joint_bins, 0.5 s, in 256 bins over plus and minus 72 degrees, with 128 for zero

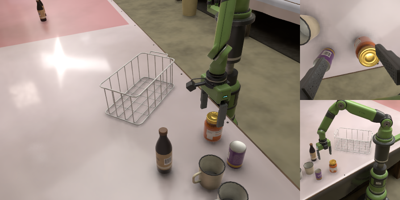R joints -48 64 86 -10 35 40, 311 349 166, 0 -1 -100, 0 -100 1, 96. Camera 705 900 723, -24 -77 -59, -94 34 -6

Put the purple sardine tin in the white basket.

112 150 90 123 148 139 235
